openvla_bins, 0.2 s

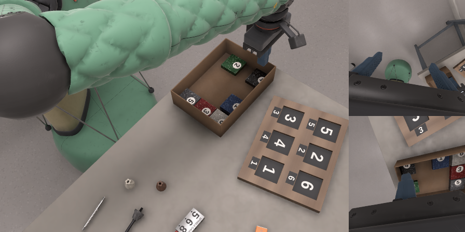R 214 -137 859, 12 51 85, -67 67 -31, 0. L 356 -472 850, 12 51 85, -7 86 -50, 110. Camera 1582, -12 -51 -85

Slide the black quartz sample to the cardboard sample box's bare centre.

128 130 132 128 128 128 0 128 128 128 128 128 128 255
